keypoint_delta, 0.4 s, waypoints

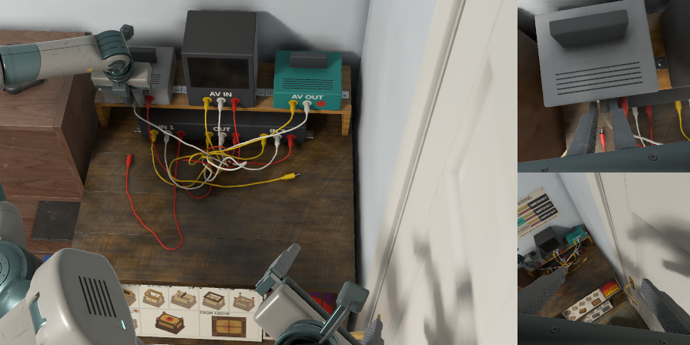R 80 850 390, 22 69 69, 73 36 -58, 128. L -321 1391 1148, 2 96 27, 100 0 -5, 20. Base. Camera 1527, -1 83 56, 100 1 0

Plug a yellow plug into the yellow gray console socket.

R500500500 L501480492500500501500500500 B500500500
